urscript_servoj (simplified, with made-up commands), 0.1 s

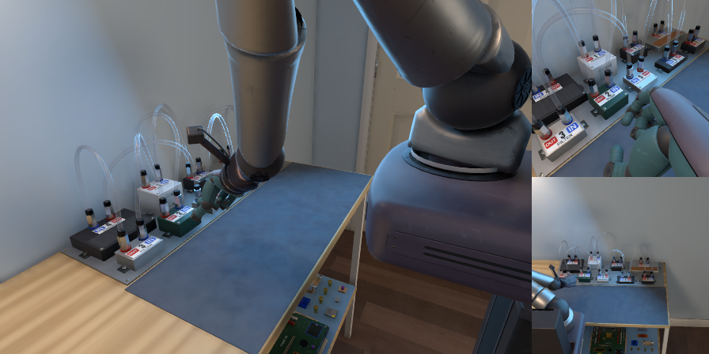R joints -65 63 -47 129 9 -27 111, 499 72 122, 51 33 -79, 51 -86 -3, 16, tips 17 25 106, 17 68 107, 6 43 74, -10 40 66, -22 39 59. Torso joints 754. Base. Camera 82 497 451, 46 -79 -40, -87 -49 -3
servoj([-1.1262, 1.1011, -0.8161, 2.2561, 0.1586, -0.4668, 1.9444])
rq_move(214)
set_thumb([0.017, 0.025, 0.106])
set_index([0.017, 0.068, 0.107])
set_middle([0.006, 0.043, 0.074])
set_ring([-0.010, 0.040, 0.066])
set_little([-0.022, 0.039, 0.059])
set_torso([0.754])
set_base([0.000, 0.000, 0.0000])

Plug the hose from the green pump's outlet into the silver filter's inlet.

servoj([-1.2749, 1.0210, -0.9002, 2.3869, 0.1990, -0.3950, 1.9388])
rq_move(212)
set_ring([-0.010, 0.041, 0.066])
set_little([-0.021, 0.040, 0.059])
